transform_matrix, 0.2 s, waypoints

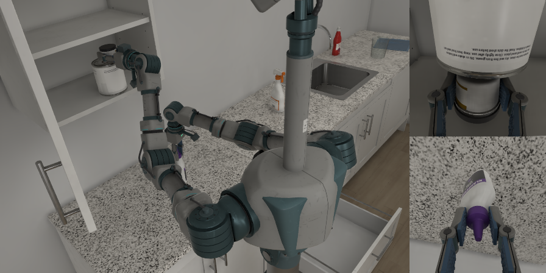R 652 -29 948, 6 3 -100, -49 87 -1, 29. L 745 134 1431, 98 22 0, -22 98 0, 50. Base. Camera -462 531 1842, 71 -45 -55, -58 -81 -9
right matrix: -0.867 -0.495 0.060 0.652 -0.494 0.869 0.028 -0.029 -0.066 -0.005 -0.998 0.948; gripper: 0.029
left matrix: 0.002 -0.218 0.976 0.745 -0.001 0.976 0.218 0.134 -1.000 -0.002 0.002 1.431; gripper: 0.050
base: 0.000 0.000 0.000

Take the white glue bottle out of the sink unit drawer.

right matrix: -0.867 -0.495 0.060 0.652 -0.494 0.869 0.028 -0.030 -0.066 -0.006 -0.998 0.949; gripper: 0.023
left matrix: 0.005 -0.215 0.977 0.768 -0.001 0.977 0.215 0.139 -1.000 -0.002 0.005 1.429; gripper: 0.045
